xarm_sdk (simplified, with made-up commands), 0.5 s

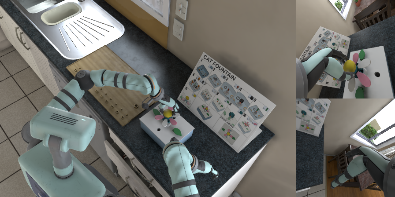R 365 -363 284, 0 0 -100, 64 -77 0, 81, tips 13 -10 103, 18 89 104, 3 90 105. L 558 -69 171, 0 0 -100, -58 81 0, 35, tips 13 -16 104, 20 -64 105, 5 -64 105. Base. Camera -49 -487 1269, 44 39 -80, 66 -75 0
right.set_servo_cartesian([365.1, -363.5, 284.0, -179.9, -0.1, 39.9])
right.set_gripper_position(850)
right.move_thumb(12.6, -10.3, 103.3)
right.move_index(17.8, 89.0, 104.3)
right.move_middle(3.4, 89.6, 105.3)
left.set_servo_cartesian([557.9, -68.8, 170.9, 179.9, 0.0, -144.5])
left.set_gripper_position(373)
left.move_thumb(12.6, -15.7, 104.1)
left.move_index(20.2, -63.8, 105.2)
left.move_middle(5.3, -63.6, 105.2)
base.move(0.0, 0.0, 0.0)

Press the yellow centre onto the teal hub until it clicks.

right.set_servo_cartesian([365.2, -363.3, 284.0, -179.9, -0.1, 39.9])
left.set_servo_cartesian([557.9, -66.9, 169.8, 179.9, 0.0, -144.5])
left.set_gripper_position(220)
left.move_thumb(13.2, -24.8, 102.9)
left.move_index(19.1, -59.5, 105.0)
left.move_middle(5.2, -59.2, 104.2)
